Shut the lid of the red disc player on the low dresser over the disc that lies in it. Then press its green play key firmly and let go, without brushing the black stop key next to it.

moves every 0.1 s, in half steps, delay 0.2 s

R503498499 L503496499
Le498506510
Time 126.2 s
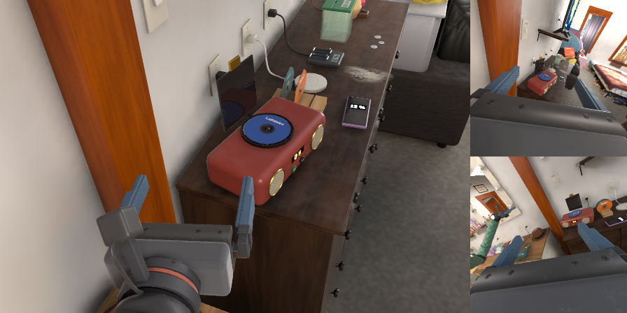C542 R669599399401507515517526595110e805685363 L486589338512507599599495489110e516647180

Le500522520
Le502532527
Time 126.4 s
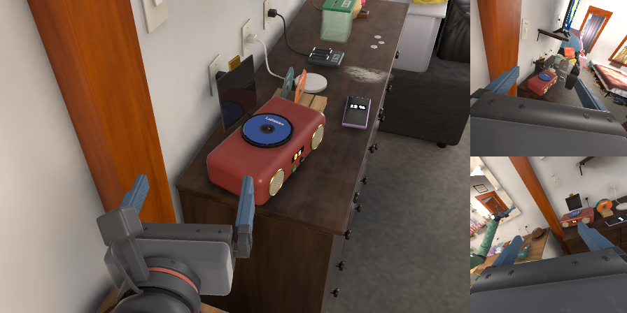C542 R669599399401507515517526595110e805685363 L486589338512507599599495489110e516648181

Le502536531
Le501536533
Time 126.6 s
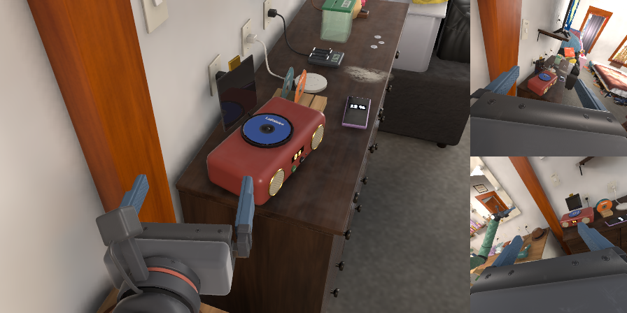C542 R669599399401507515517526595110e805685363 L486589338512507599599495489110e517652183

Le503538534
Le504538536
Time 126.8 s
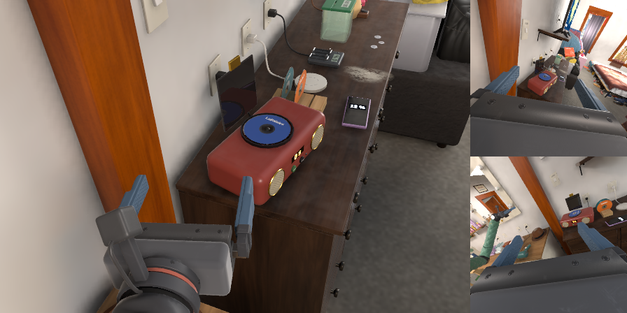C542 R669599399401507515517526595110e805685363 L486589338512507599599495489110e517656187

Le505538539
Le504538541
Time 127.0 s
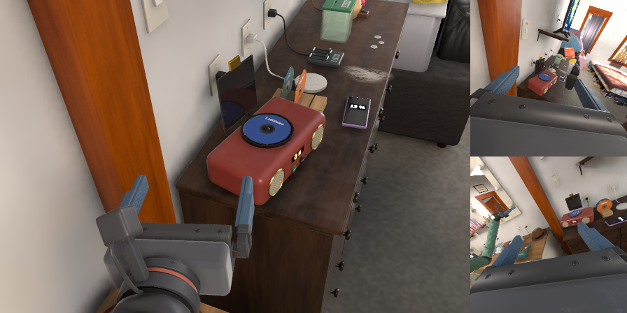C542 R669599399401507515517526595110e805685363 L486589338512507599599495489110e518661191

Le505536539
Le506538546
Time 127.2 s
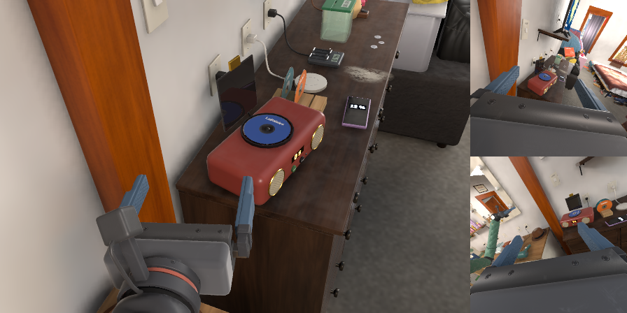C542 R669599399401507515517526595110e805685363 L486589338512507599599495489110e519665195

Le508538547
Le508536549
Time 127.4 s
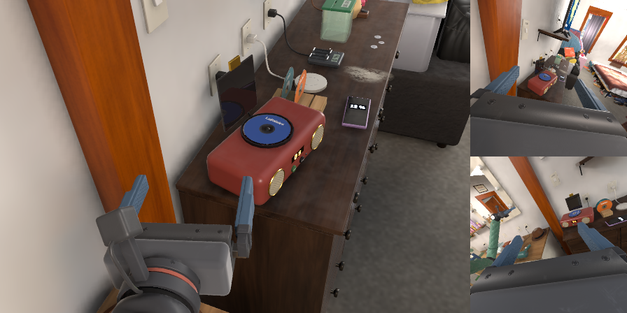C542 R669599399401507515517526595110e805685363 L486589338512507599599495489110e520669199

Le508534549
L504496500500500500464e509534551
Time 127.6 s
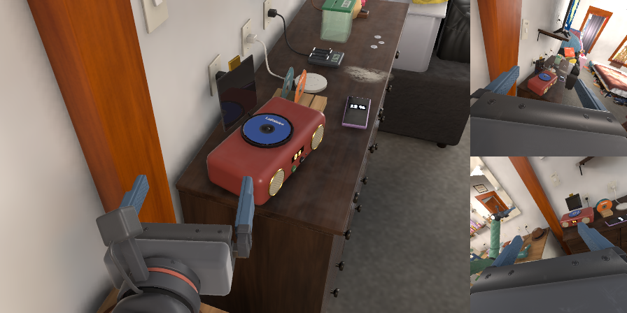C542 R669599399401507515517526595110e805685363 L486589338512507599599495489110e521674204

L506500516498496499500e500514537
L507506540494492500500e485486515
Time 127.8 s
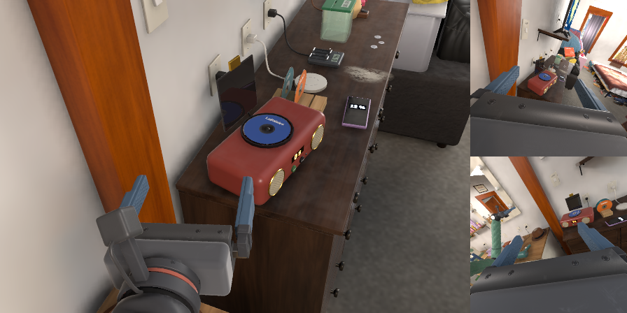C542 R669599399401507515517526595110e805685363 L486589338512507599599495489110e522678210

L508512564488488497500e469462506
L510516585485484494500e459446511
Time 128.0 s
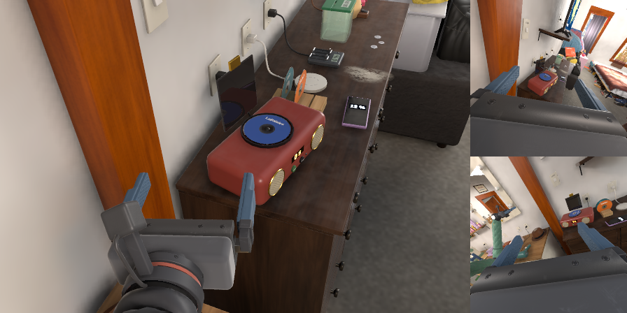C542 R669599399401507515517526595110e805685363 L487590342509509599599494492110e521677212

L511520596483480493500e451438518
R504498500 L511522596481480494500e449434528
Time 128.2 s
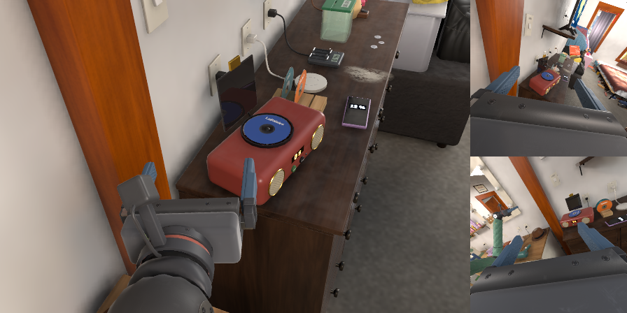C542 R669599399401507515517526595110e805685363 L487592352504515599600491498086e517671212

L511522596481480494500e451434544
L510520593483480493500e457444560
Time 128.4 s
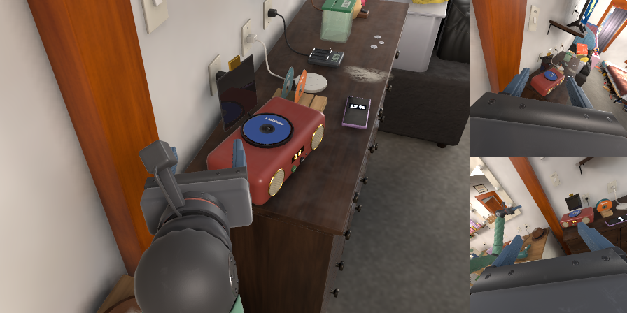C542 R669599399401507515517526595110e805685363 L488594360498520598599489504074e514668213

L513520592483480493500e464458576
L512520590483480495500e474474593
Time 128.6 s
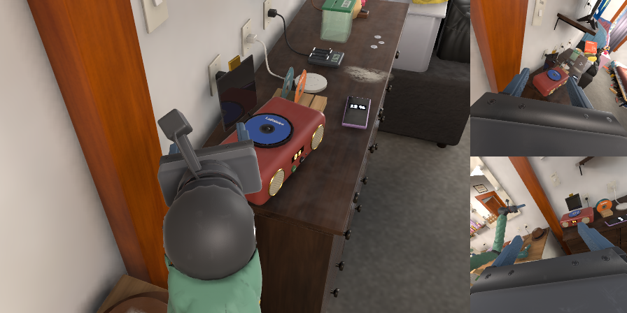C542 R669599399401507515517526595110e805685363 L489598373490528595598487514074e507658221

L510518589484482496500
L511520592485482494500
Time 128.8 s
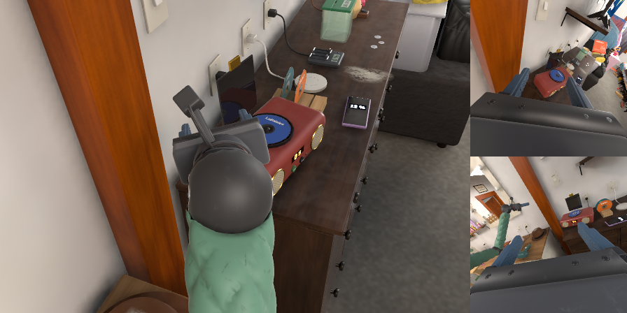C542 R669599399401507515517526595110e805685363 L490600383484535592597486522074e503655230

R503498497 L513520592483480493500
L515518593483480495500e503490625
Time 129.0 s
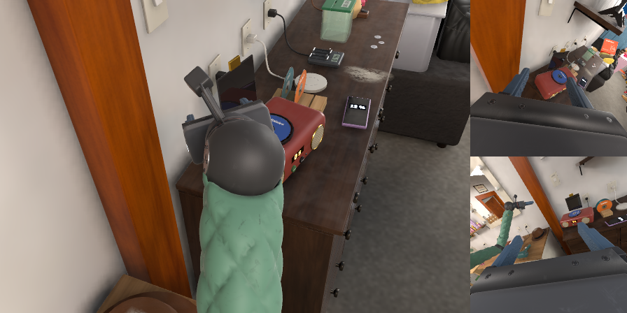C542 R669599399401507515517526595110e805685363 L490603393479540589595485529074e503654242

L516518596483480495500e508486629
L515518593483480495500
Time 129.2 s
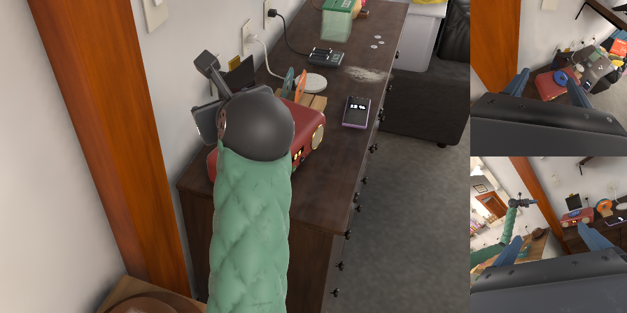C542 R669599399401507515517526595110e805685363 L491606404473547584592485537074e503653255

L515520593482480492500
L514520595482480492500
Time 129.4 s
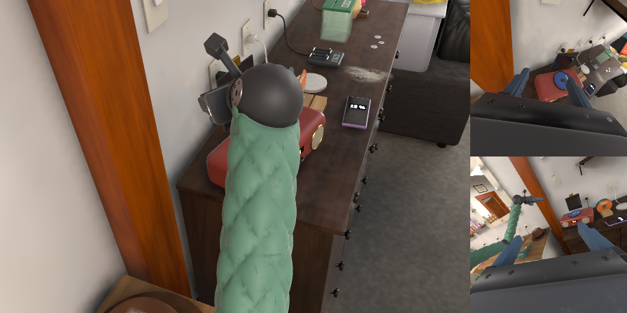C542 R669599399401507515517526595110e805685363 L492608414468553579588486545074e504652268

L514520595483482495500
L514520595483482495500
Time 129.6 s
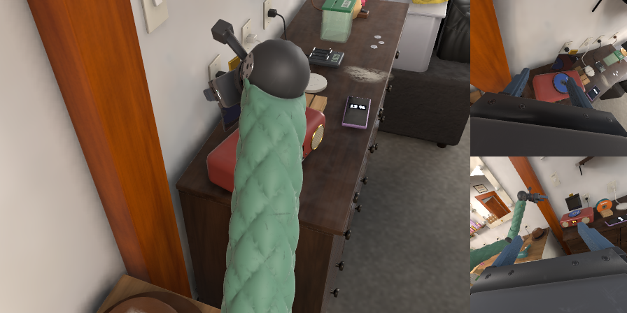C542 R669599399401507515517526595110e805685363 L493611425465559572584487552074e507650282

L515520593483480493500
L517520594483480493500e542456616
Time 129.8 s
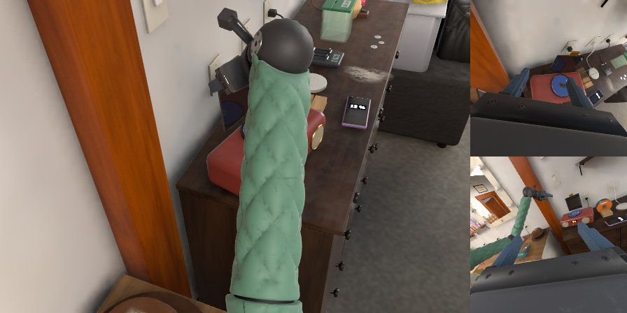C542 R669599399401507515517526595110e805685363 L495614435461565566580488559074e511648294

L516520596483480495500e529426601
L513518592483480495500e527410596
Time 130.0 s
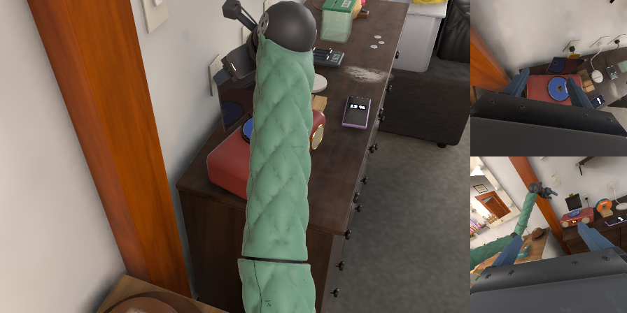C542 R669599399401507515517526595110e805685363 L496617446459570558575490565074e515644306

R502496496 L512516583483482493500e536414595
L514516580485484494500e548426596
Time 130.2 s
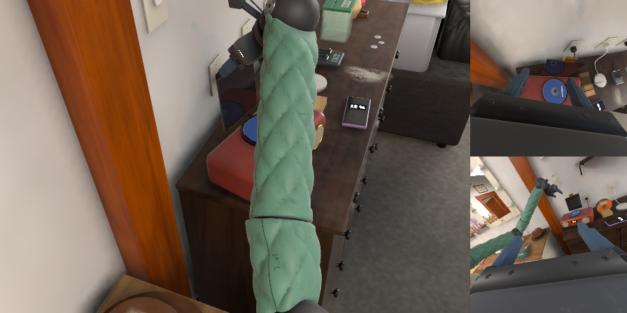C542 R669599399401507515517526595110e805685363 L497619457456574550570494571074e517634315

L511514567487486495500e549434584
L509512556489488495500e549440575
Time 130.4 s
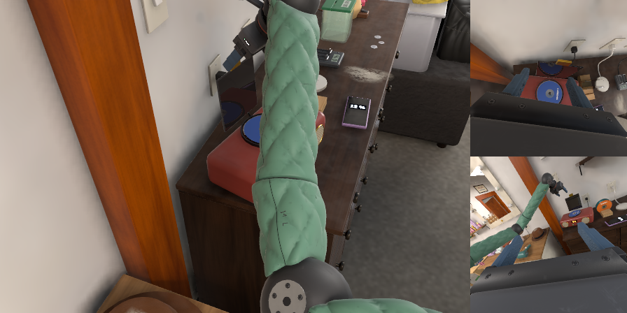C542 R669599399401507515517526595110e805685363 L499621465454578543565497576074e521626324

L505504539493490497500e546458561
L506502522496494498500e534472543
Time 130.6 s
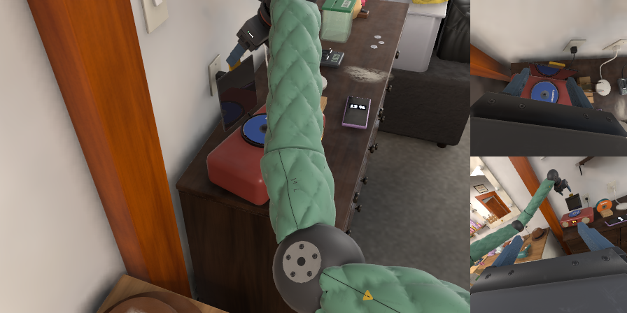C542 R669599399401507515517526595110e805685363 L499623472454581537561499579074e526619332

L502500510e522482529
Le515492517
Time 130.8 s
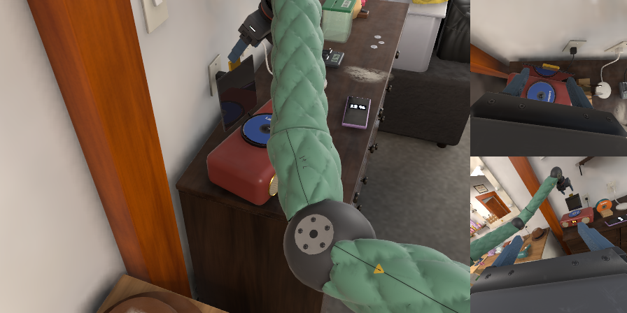C542 R669599399401507515517526595110e805685363 L500623475453582534559500580074e527617334

L499500497
hold
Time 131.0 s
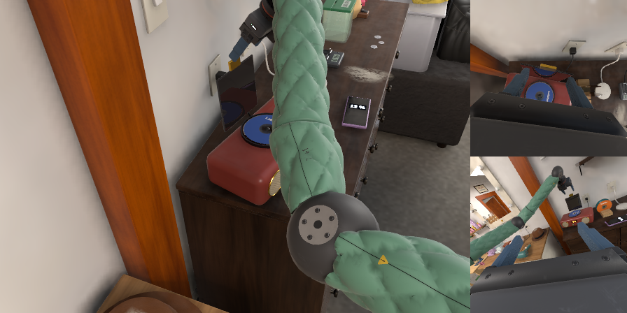C542 R669599399401507515517526595110e805685363 L500623476453582534559500581074e528615336

hold
hold
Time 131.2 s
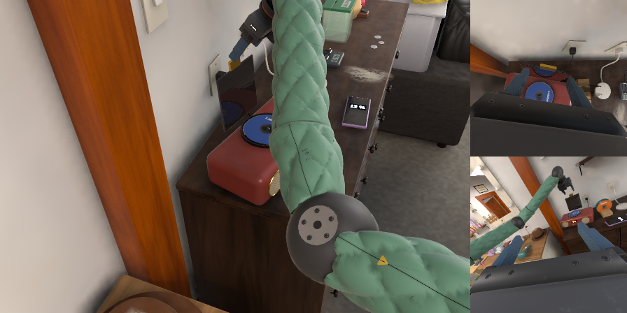C542 R669599399401507515517526595110e805685363 L500624476453582534559500581074e528615336

L500496496
L498494495
L496494494
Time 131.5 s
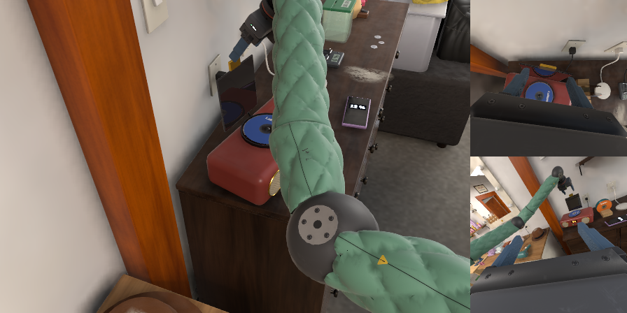C542 R669599399401507515517526595110e805685363 L500624476453582534559500581074e528615336

hold
hold
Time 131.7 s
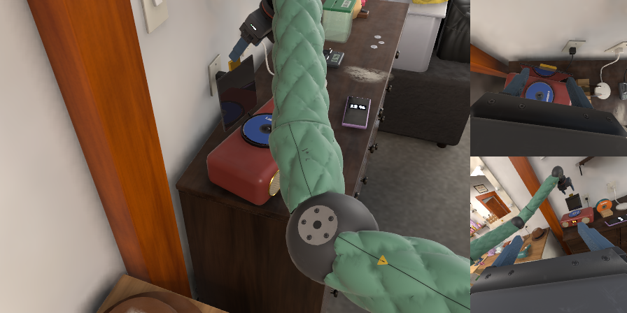C542 R669599399401507515517526595110e805685363 L500623476453582534559500581074e528615335

hold
L490516504
L478532510
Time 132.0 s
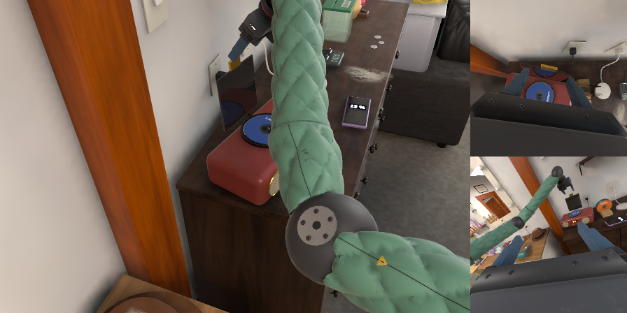C542 R669599399401507515517526595110e805685363 L500623476453582534559500581074e528615335

L473538512
L476532511501500498500
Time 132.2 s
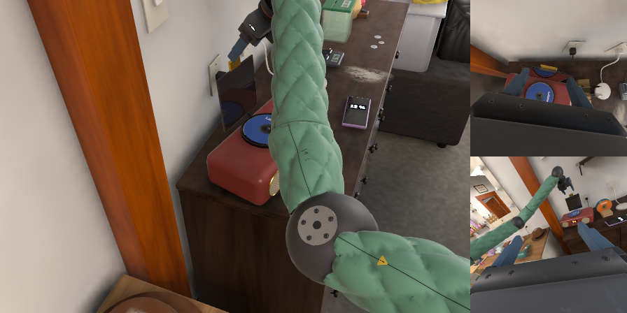C542 R669599399401507515517526595110e805685363 L498626477453582534559500581074e529616336

L484524506
L490512502500500500500
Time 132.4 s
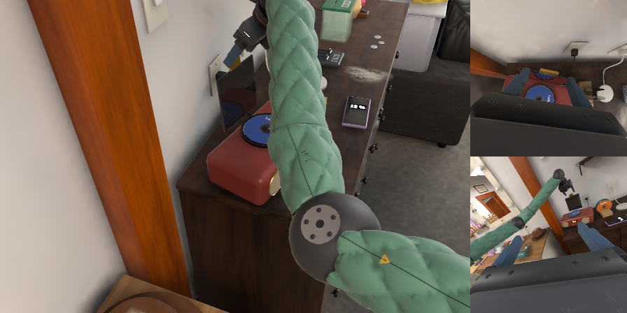C542 R669599399401507515517526595110e805685363 L495630479454582534559500581074e530616337

hold
L499498497
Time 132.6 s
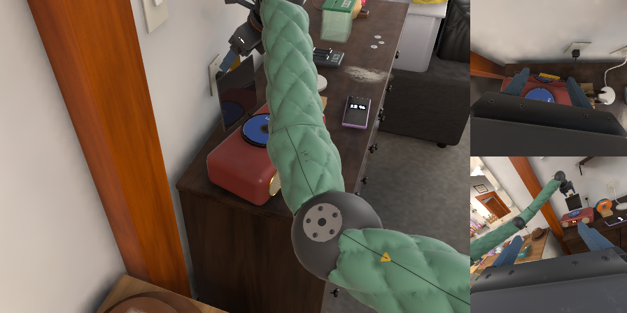C542 R669599399401507515517526595110e805685363 L494633479454582534559500581074e531617337

L499498497500500500464
hold
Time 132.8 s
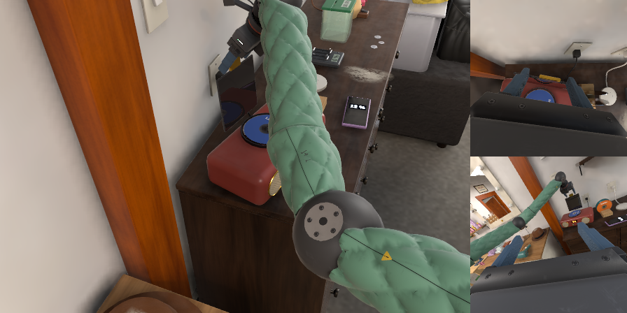C542 R669599399401507515517526595110e805685363 L494633480454582534559500581074e531616338

hold
hold
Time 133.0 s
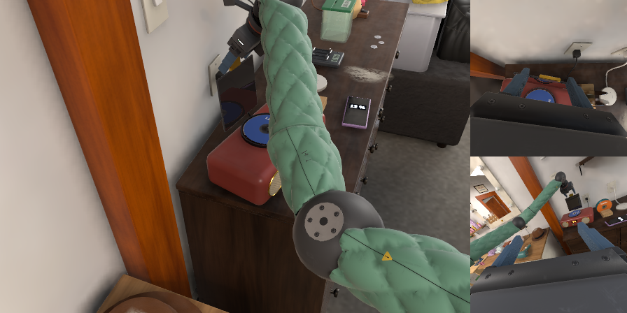C542 R669599399401507515517526595110e805685363 L494633480454582533559500581061e531616338

hold
hold
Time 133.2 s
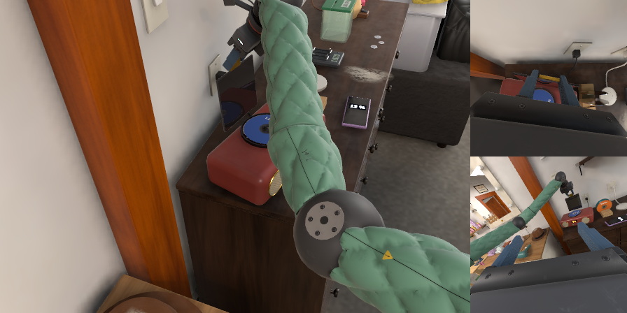C542 R669599399401507515517526595110e805685363 L494633480454582534559500581040e531616338

L517496481502500501500
L536496467503500503500
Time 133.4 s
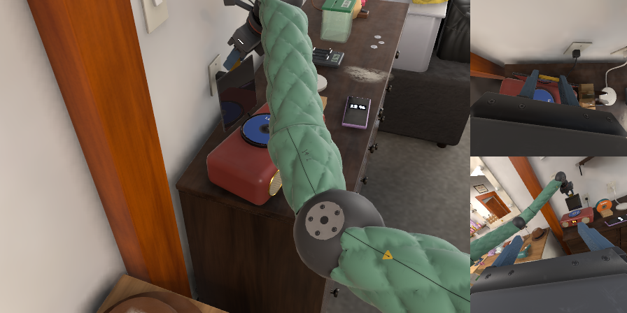C542 R669599399401507515517526595110e805685363 L494633480454582534559500581040e531616338

L554502455503500503500
L564510447503500503500
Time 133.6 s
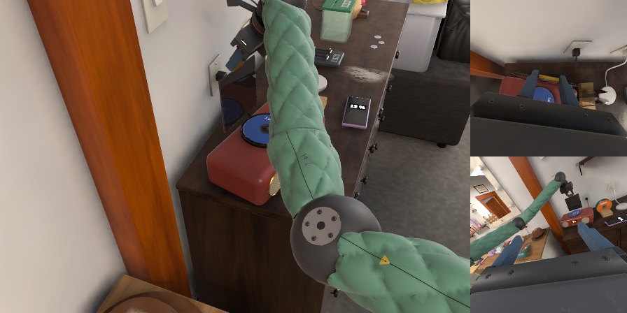C542 R669599399401507515517526595110e805685363 L498633477453581535559500581040e528619334

L569522445503500503500
L566530447503498503500e485532470
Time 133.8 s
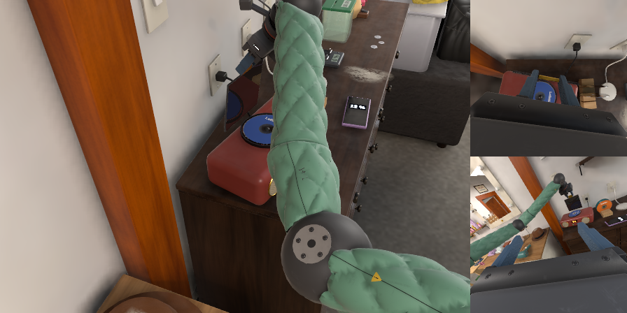C542 R669599399401507515517526595110e805685363 L505634472451579536559500581040e525623329

L563542449503500503500e481522468
L558552451503500503500e486528470
